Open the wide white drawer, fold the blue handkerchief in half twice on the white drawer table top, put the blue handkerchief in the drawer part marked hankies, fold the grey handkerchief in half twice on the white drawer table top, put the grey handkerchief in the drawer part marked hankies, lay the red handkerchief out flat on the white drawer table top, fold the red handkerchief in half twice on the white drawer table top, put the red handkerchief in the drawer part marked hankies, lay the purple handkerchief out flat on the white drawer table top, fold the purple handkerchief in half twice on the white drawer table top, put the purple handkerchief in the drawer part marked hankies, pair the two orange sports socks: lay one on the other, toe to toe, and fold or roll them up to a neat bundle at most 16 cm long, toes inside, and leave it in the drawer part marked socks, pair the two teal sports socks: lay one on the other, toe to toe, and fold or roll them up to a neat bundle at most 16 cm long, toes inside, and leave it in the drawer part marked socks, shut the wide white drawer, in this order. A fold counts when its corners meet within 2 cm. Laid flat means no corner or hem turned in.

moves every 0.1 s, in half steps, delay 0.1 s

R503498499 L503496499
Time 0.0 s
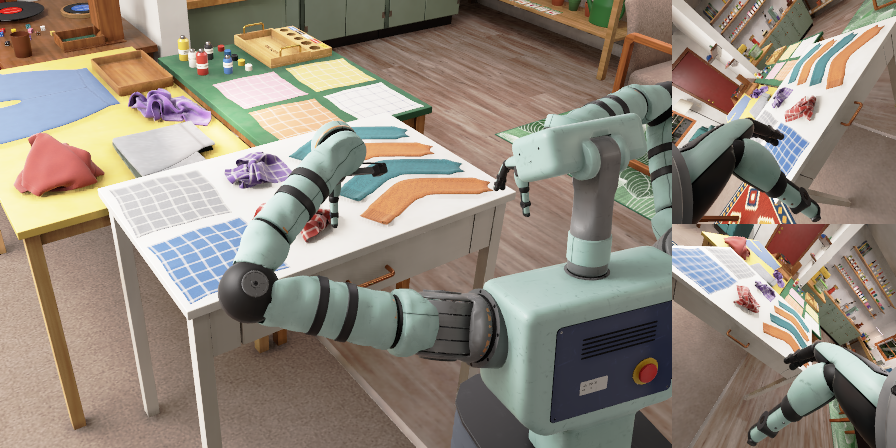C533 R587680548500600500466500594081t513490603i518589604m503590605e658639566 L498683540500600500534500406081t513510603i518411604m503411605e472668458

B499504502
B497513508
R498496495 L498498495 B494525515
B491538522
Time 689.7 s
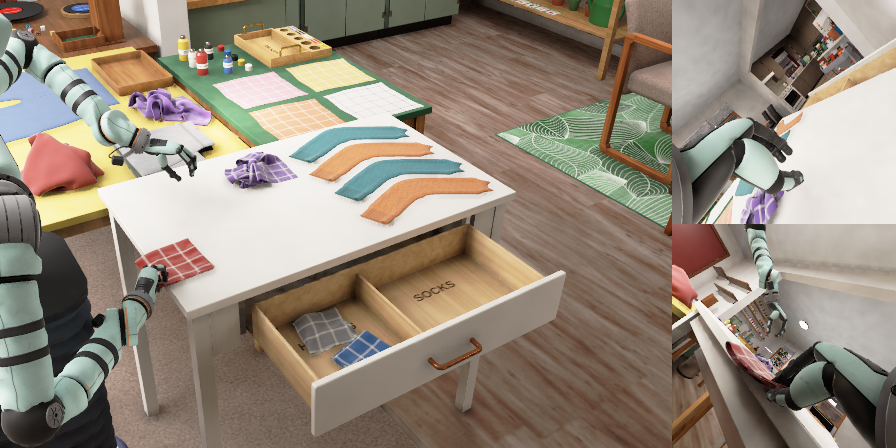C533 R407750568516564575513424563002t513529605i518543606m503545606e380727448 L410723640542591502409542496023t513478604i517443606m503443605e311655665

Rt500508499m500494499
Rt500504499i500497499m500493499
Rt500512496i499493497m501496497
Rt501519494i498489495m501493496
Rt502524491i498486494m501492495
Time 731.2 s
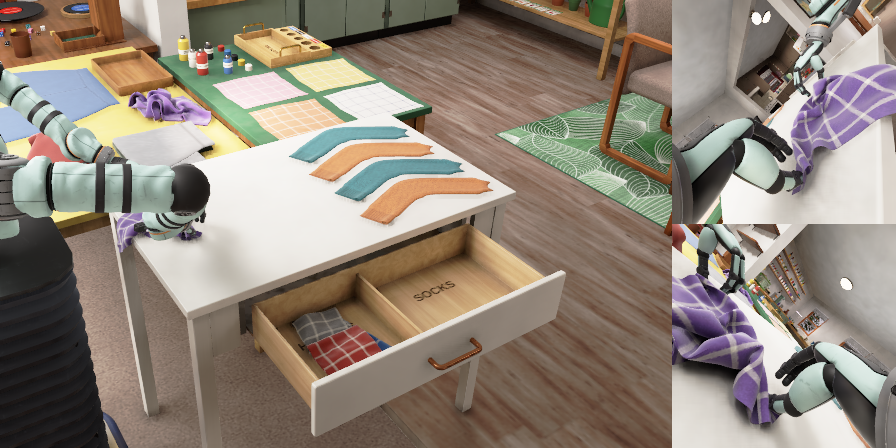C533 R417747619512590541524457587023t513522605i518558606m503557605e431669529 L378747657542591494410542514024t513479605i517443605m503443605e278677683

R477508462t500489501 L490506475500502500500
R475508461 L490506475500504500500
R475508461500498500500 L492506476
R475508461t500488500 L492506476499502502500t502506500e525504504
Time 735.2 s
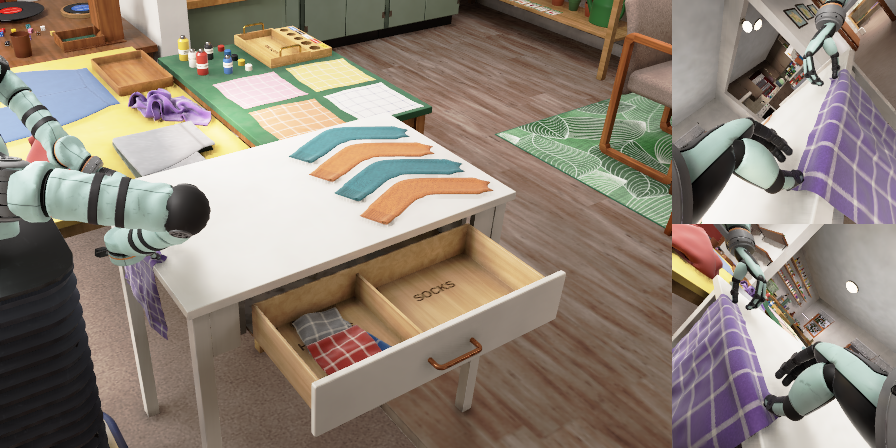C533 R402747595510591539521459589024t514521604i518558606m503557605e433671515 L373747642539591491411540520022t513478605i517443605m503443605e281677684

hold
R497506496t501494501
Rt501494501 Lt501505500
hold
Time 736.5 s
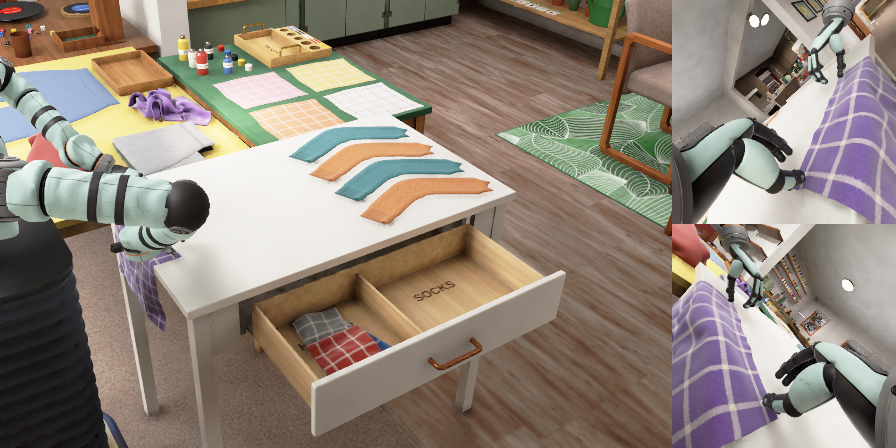C533 R411747600512591540523458588023t515522605i518558606m503557605e433669516 L382747648542590493411543514023t515479604i517443605m503443605e285679684

R531506518504504497500t496495500 L529504519501492498500
R531506518504504497500t496494500 L529504519501492498500e538510499
R532504516504504500500 L530504520500494496500e537512498
R532504516504504500500 L529504519500494496500e535516497
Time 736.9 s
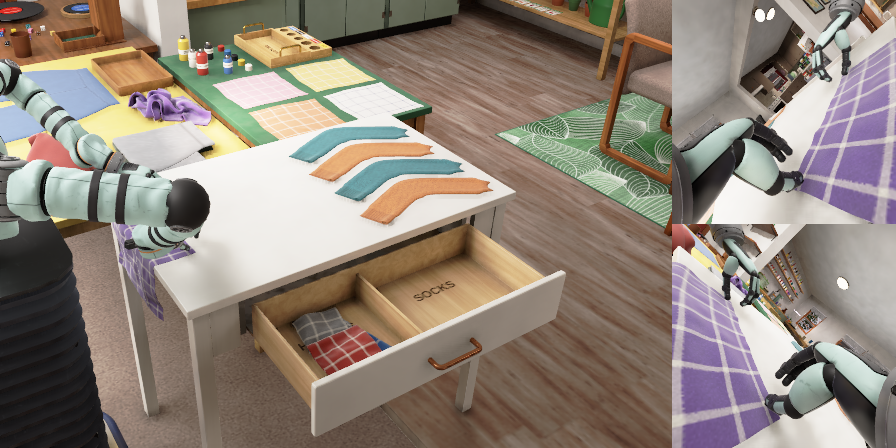C533 R418747605513590542526456586023t513522604i518558606m503557605e433669517 L388747652544590495411544510023t512479604i517443605m503443605e288680684

R530504517503504499500 L529504519501494498500t498502501e533518496
R530504517503504499500 L530504520501494498500e534518495
R531504518504504497500t498495501 L530504520500494496500t499503501e537518494
R530504517504504497500 L529504519500492496500e537518494
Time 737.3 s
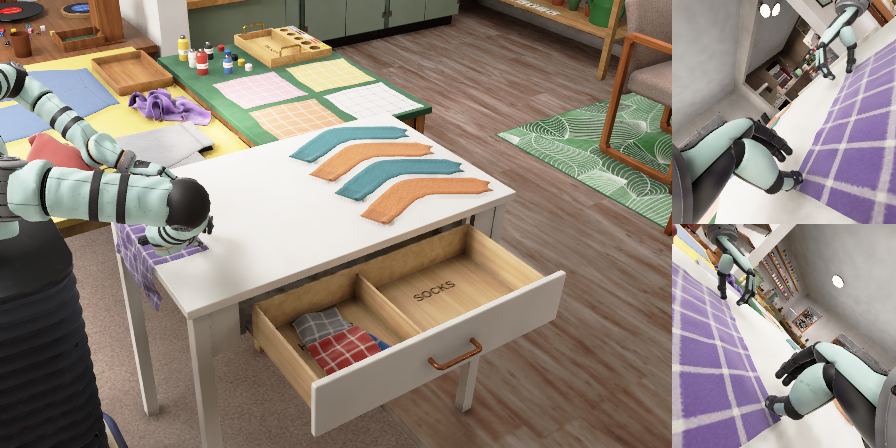C533 R425747609515589543528454585024t512521604i518558606m503557605e433669518 L395747657546589496411546506022t512478605i517443605m503443605e292682684

R530504517503506499500 L529504519500492496500
R531504518503506499500t499495501 L530504520502494496500
R531504518504504497500 L530504520501494498500
R530504517505504498500 L530504520500492496500
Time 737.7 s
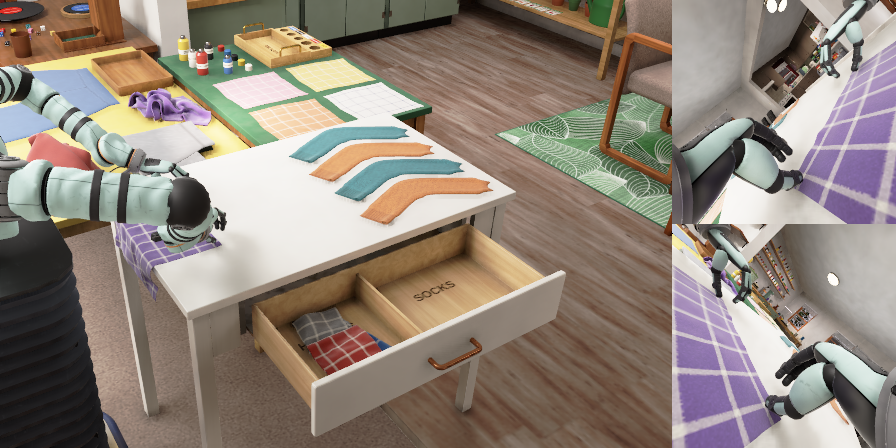C533 R432747613517588544530453583023t512521604i518558606m503557605e433670520 L401747661548588499412548502022t512478605i517443605m503443605e296684683

R530504517505506498500t499496501 L530504520500492496500
R530504517503506499500 L529504519502492496500t500504500
R530504517503506499500t500496501 L529504519502492496500
R530504517504506497500 L530504520502494496500t500505501
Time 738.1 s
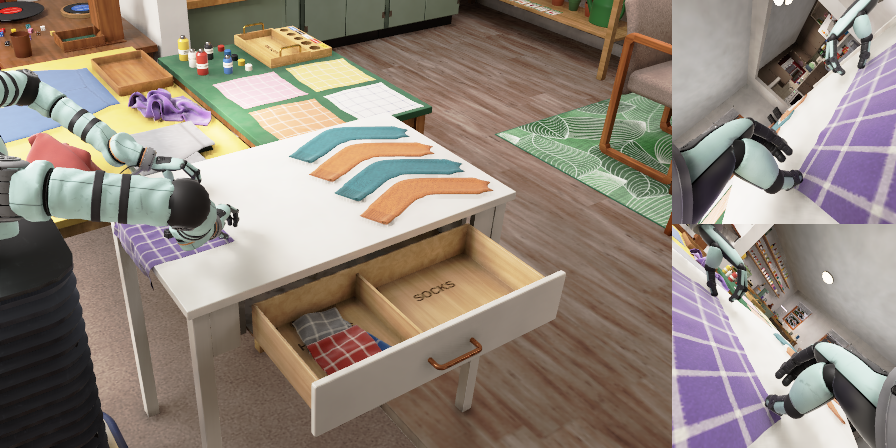C533 R440747618519587546533450580023t512522604i518558606m503557605e432672522 L409747666550586502414550497022t513478604i517443605m503443605e301687682

R530504517504504497500 L530502520502494496500
R530504517504504497500t499495501 L530502517500492496500t499505501
R529504519504506497500 L530504520500492496500
R529504519503506499500 L530504520501494498500
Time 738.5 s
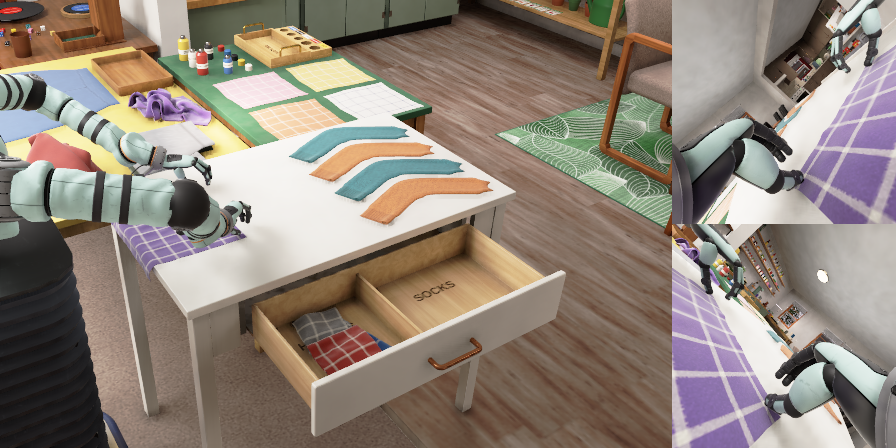C533 R447747622522585547535448578022t513523604i518558606m503557605e431674525 L416747671552585504415553492022t513478605i517443605m503443605e306689680

R529504519503506499500t499494501 L530504520501494498500
R527502518504504497500 L529504519502492496500e546518480
R522502513504504497500 L522504513502494496500e540516482
R513502509t498493501 L516504508501496498500t498505501
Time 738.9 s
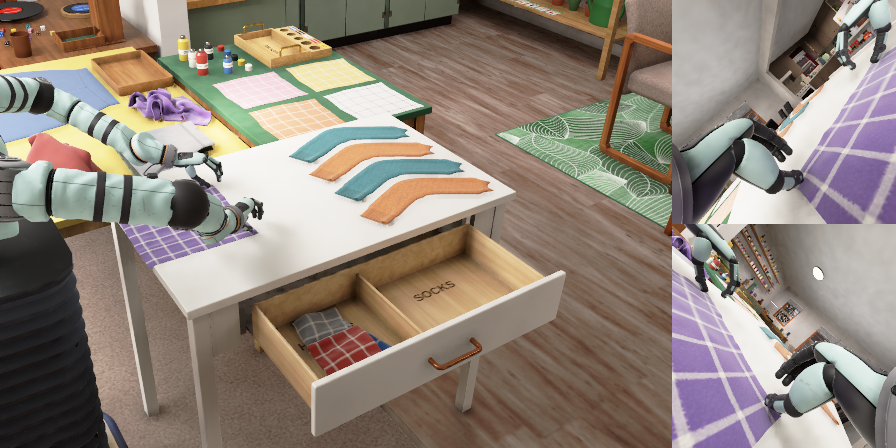C533 R454747626524584548538447576022t513522605i518558606m503557605e430676528 L422747675554584507417554489022t513478604i517443605m503443605e311690678

R504504504503502499500 L509504504
L502502501501498498500t498506501
hold
hold
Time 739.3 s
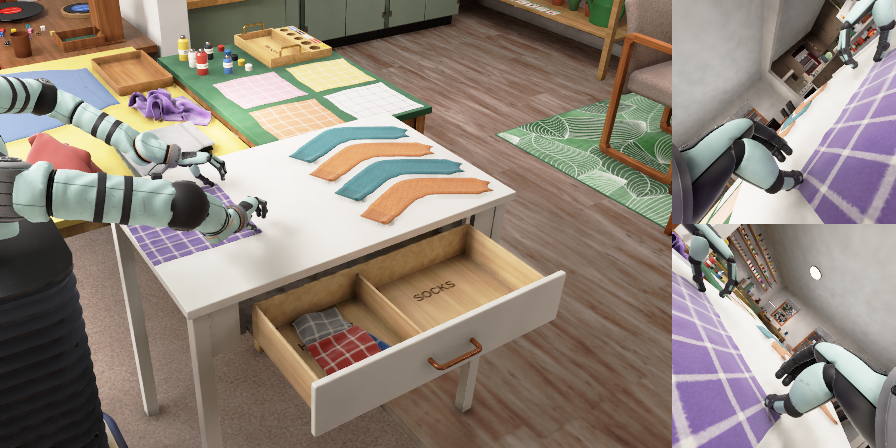C533 R455747627525584548538446575023t513522605i518558606m503557605e430676528 L423747676554584508417554488023t512478605i517443605m503443605e312690678

R502504501 L502504501
R506504505 L504504502t499506500
R509502509 L505504503
R507502508 L505504503
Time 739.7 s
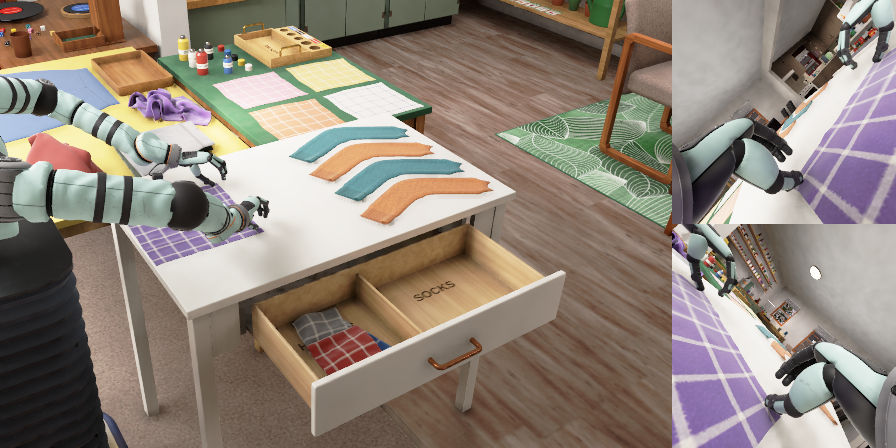C533 R456747627525584548538446575023t513522605i518558606m503557605e430676529 L424747676554584508417555488023t512479604i517443605m503443605e312691678

R503504504t499493500
hold
R496502500
Lt500505501
Lt500504501
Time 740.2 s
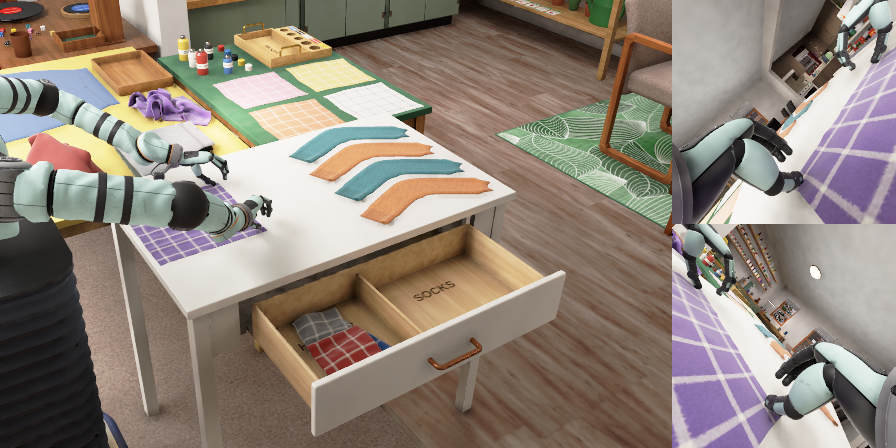C533 R457747628525584548538446575024t513521604i518558606m503557605e430677530 L424747677554584508417554488023t512479604i517443605m503443605e313691678

hold
Rt499494501 L498502499
R496492498 L498492499
R496480498 L499480497
R494472499t499497501 L499472497t500501500
R492468498t500503500 L497468496t500497500
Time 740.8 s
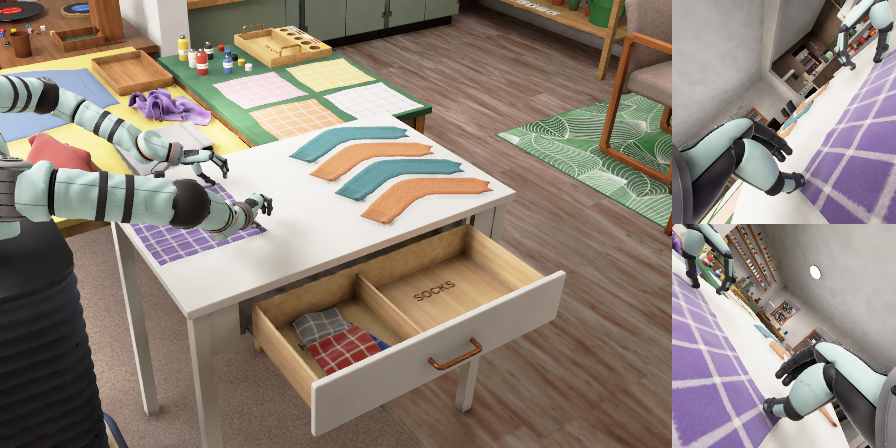C533 R458745628525584548538446575028t512517605i518558606m503557605e430675529 L425745677554584508417554488026t512482605i517443605m503443605e313689678

R493468496t501505500 L496470496
R495470497 L496474496
L497484496
R496494498t500502500
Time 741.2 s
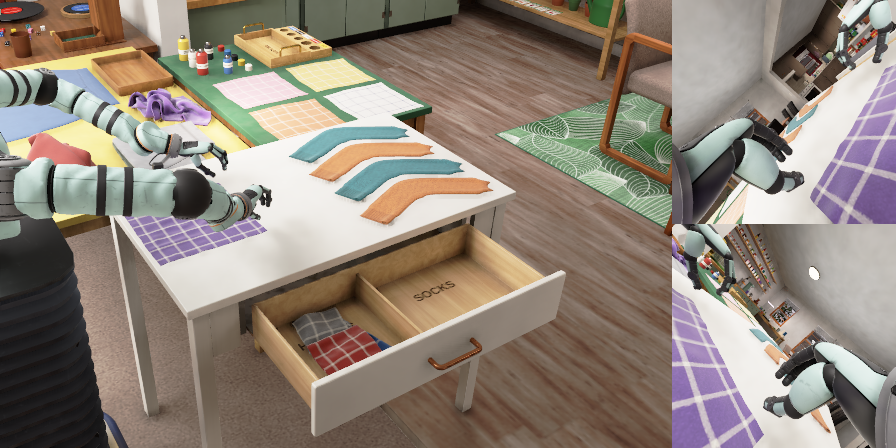C533 R457739628525584548538446575025t512520605i518558606m503557605e431669529 L424739677554584508417555488024t513479605i517443605m503443605e312683681

hold
hold
hold
hold
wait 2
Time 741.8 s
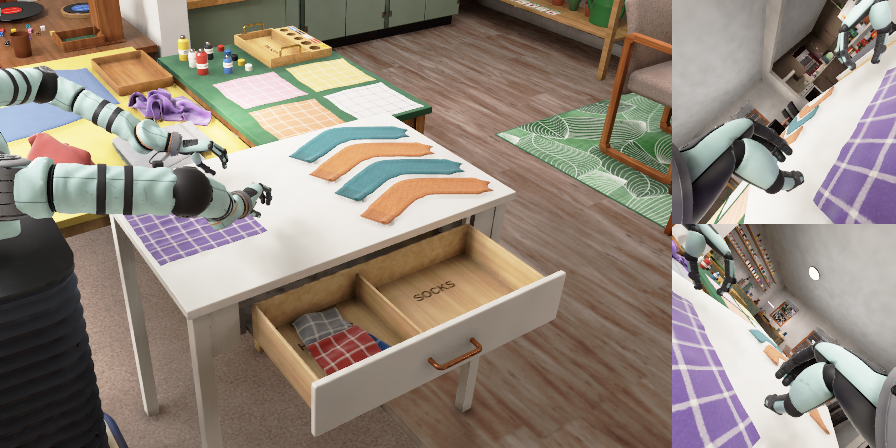C533 R457738628525584548538446575023t512522605i518558606m503557605e431669529 L425738677554584508417555488023t513479605i517443605m503443605e312683681

hold
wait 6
R475498483500498500500 L476500481500502500500
R451498469500496500500 L453500465
R428498455503494499500 L435498452501504498500e473504505
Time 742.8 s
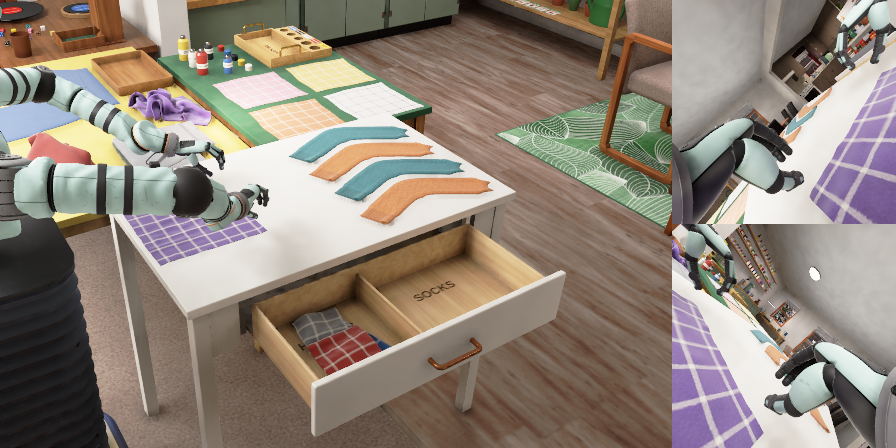C533 R454739626524584548538446575023t512522605i518558606m503557605e432668528 L421738675554584507417554489023t513479605i517443605m503443605e310683681

R414502444503492499500 L422500441499506497500e464506505
R412502443501492498500 L419502437e461510503
R416502445501492498500 L422502441500504500500e462512499
R421504447502492501500 L427504446501506498500e465510498
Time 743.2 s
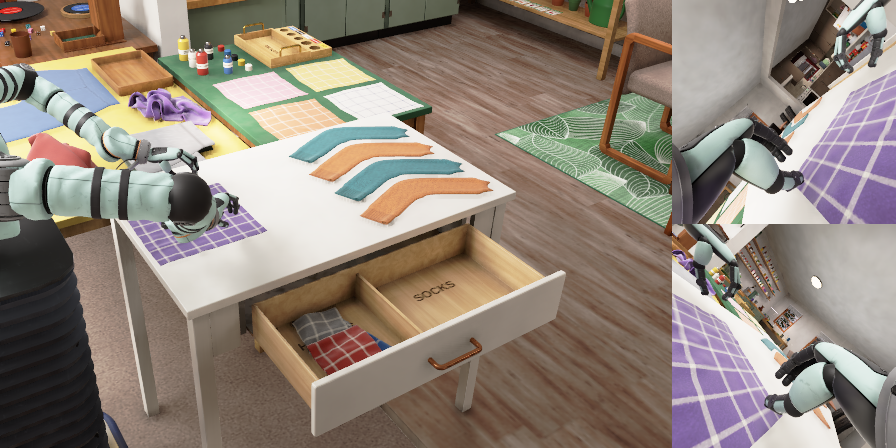C533 R437738615523583550533445576023t512522605i518558606m503557605e433667519 L405738663555583506417555491023t513479605i517443605m503443605e298683683

R424506451502492501500 L430504447499506497500e470508498
R428506455503490499500 L435506452498506499500
R434504458503490499500 L438506454500506500500
R439504461502492501500 L444504456501506498500
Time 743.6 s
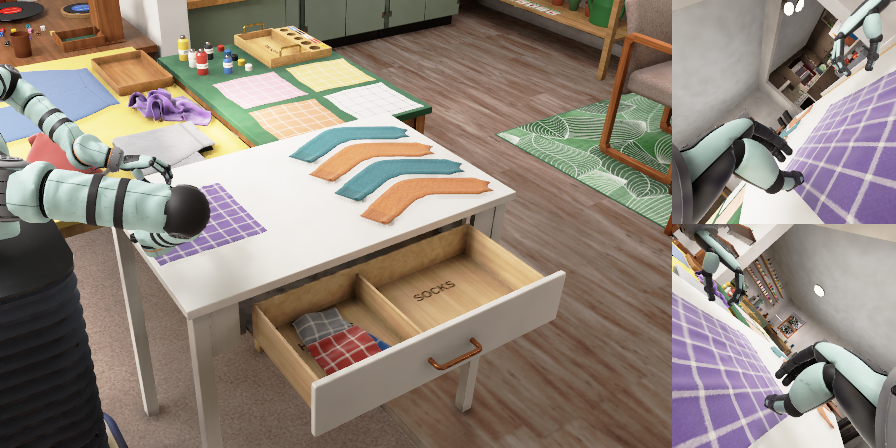C533 R420739604520582553528443578023t512522605i518558606m503557605e433670511 L389739651556583504418556495023t513479605i517443605m503443605e285684683

R445504463502492501500 L450504462499506497500
R453504468503492499500e498508495 L456504467499506497500e490504497
R458506472503492499500 L462506472501506498500
R464506478501492498500 L469506478500506500500
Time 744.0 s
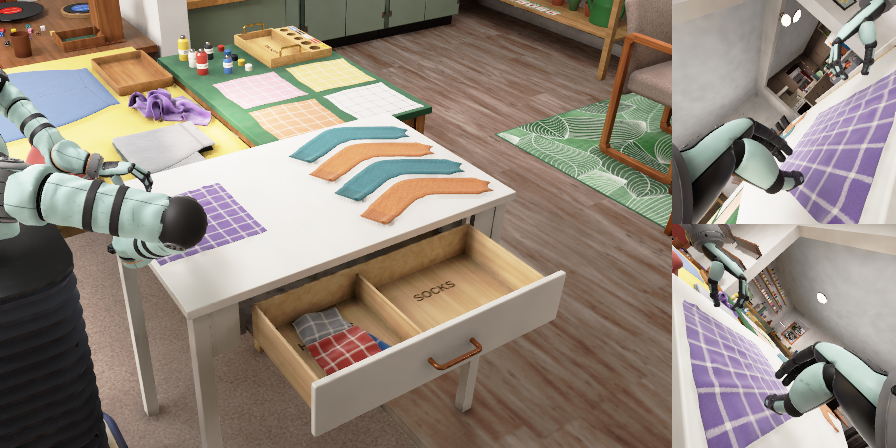C533 R410739598517582555524442578023t512522605i518558606m503557605e433672508 L380739645558582502419558498023t513479605i517443605m503443605e280685682

R471506481500492500500 L474506480500506500500
R480504486502492501500 L480506486501504498500
R487506491503492499500 L487506491501504498500
R492508494 L492508494500504500500
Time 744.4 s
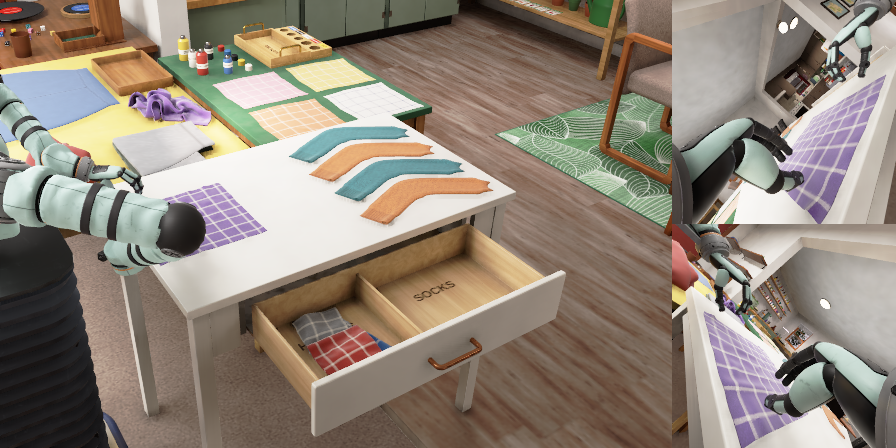C533 R405740595514581557519442579023t512522605i518558606m503557605e432674505 L376740641559581500419559501023t513479605i517443605m503443605e276685681

R496510496500498500500 L497510496
R496514498 L498514499
R496520498 L498520499
R496522498 L496524498
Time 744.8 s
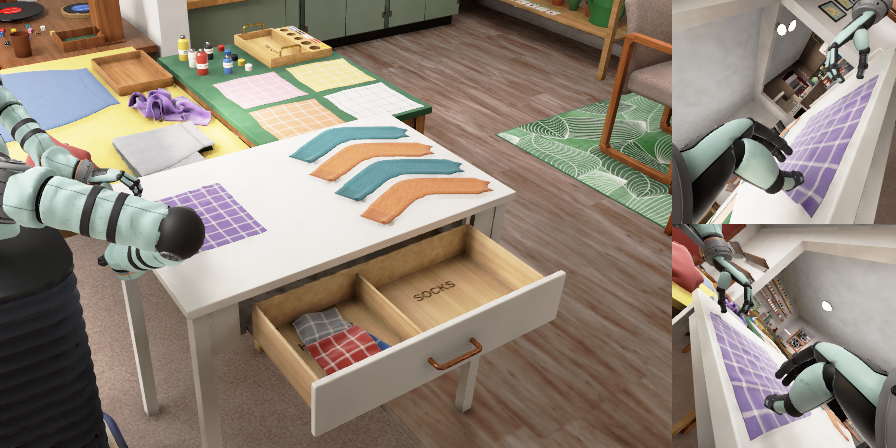C533 R405742594513581557518441579023t512522605i518558606m503557605e432675505 L375742641558581499419558502023t513479605i517443605m503443605e276686680

R496522498 L497522496
R496520498 L499518497
R496514498 L498514499
hold
